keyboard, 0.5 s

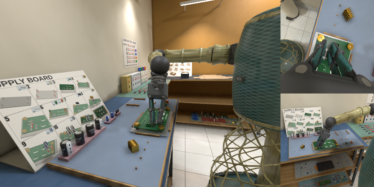R 53 234 502, -14 91 -40, -95 -1 32, 15. Base. Camera 300, -1 24 97, 100 5 0

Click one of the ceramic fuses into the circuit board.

> r17 w6 z2
